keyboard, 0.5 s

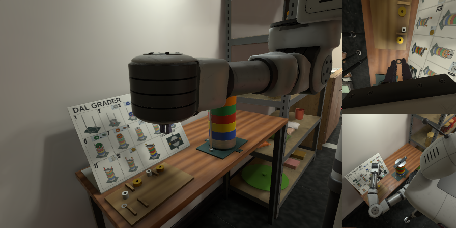R -41 253 627, -1 100 -1, -88 -1 47, 14. Base. Camera 407, -3 30 95, 100 9 0

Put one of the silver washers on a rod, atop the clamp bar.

> d76 r51 w75 q9 x6
